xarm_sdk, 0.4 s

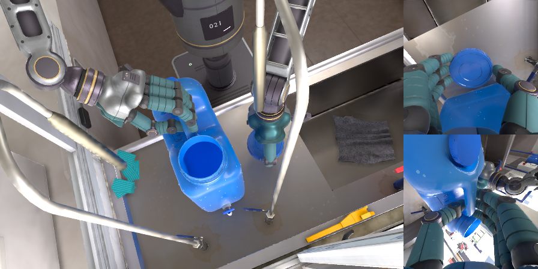R 710 -284 418, 34 66 -67, -1 71 70, 16, tips 0 -25 231, 37 9 233, 0 19 234, -37 19 234. L 757 -52 116, 2 0 -100, 93 -37 2, 123, tips 0 78 232, 37 -61 235, 0 -74 235, -37 -68 235. Camera 1098 -250 1128, -42 -1 -91, 35 92 -17
right.set_servo_cartesian([710.0, -283.9, 417.6, 133.7, 14.2, 166.1])
right.set_gripper_position(68)
right.move_thumb(0.0, -25.0, 231.3)
right.move_index(36.8, 9.2, 233.3)
right.move_middle(0.0, 19.4, 234.2)
right.move_ring(-36.8, 18.8, 233.9)
left.set_servo_cartesian([756.8, -51.9, 115.9, 178.6, -0.3, 68.4])
left.set_gripper_position(518)
left.move_thumb(0.0, 77.8, 231.9)
left.move_index(36.8, -61.3, 234.6)
left.move_middle(0.0, -73.5, 234.6)
left.move_ring(-36.8, -67.5, 234.6)

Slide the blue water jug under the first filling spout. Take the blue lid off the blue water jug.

right.set_servo_cartesian([709.8, -284.4, 431.6, 133.5, 14.1, 166.1])
right.set_gripper_position(6)
right.move_thumb(0.0, -6.7, 223.6)
right.move_index(36.9, 2.7, 230.5)
right.move_middle(0.0, 9.3, 230.6)
right.move_ring(-36.9, 9.3, 230.4)
left.set_servo_cartesian([743.5, -0.1, 169.4, 179.6, -0.2, 57.7])
left.set_gripper_position(457)
left.move_thumb(0.0, 55.3, 230.8)
left.move_index(36.9, -49.1, 233.6)
left.move_middle(0.0, -60.9, 234.6)
left.move_ring(-36.9, -55.4, 233.7)
